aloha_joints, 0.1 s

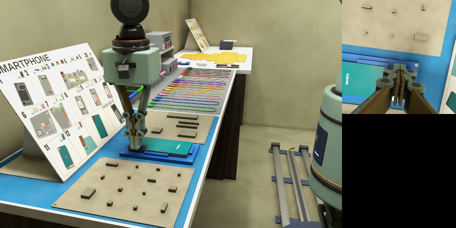R joints -27 39 114 -1 27 -62, 649 313 844, 0 -1 -100, 100 0 0, 0. Torso joints 78. Camera 363 976 1181, 26 -90 -35, -96 -27 -1
[-0.472, 0.680, 1.997, -0.017, 0.467, -1.088, 0.00, 0.078]

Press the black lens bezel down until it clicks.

[-0.471, 0.669, 1.998, -0.011, 0.475, -1.095, 0.00, 0.077]
